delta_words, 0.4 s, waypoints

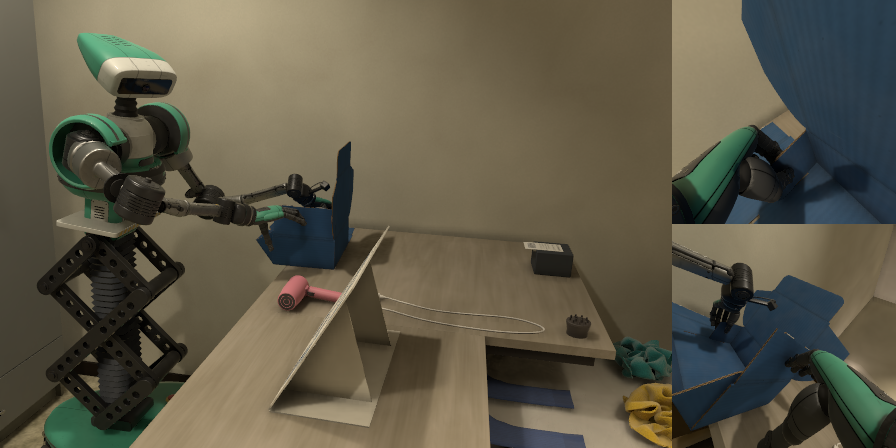R -134 543 1832, 50 81 31, 68 -59 43, 96, tips 15 -12 123, 21 107 124, 4 106 126, -12 107 121, -28 103 103. L 5 608 2142, 35 94 -2, -44 14 -89, 0, tips 18 -44 121, 20 -57 126, 5 -52 124, -12 -47 122, -28 -49 109. Base. Camera 1462, 1 27 96, 100 -3 0

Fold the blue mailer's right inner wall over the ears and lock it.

R left 57 down 7 away 30 tipaway 9 cw 23 tipleft 2 close 1t500500500i501499500m500500499r500500500l500501499 L right 2 down 13 tipleft 1t501474485i500524489m499508496r500499500 B500500500
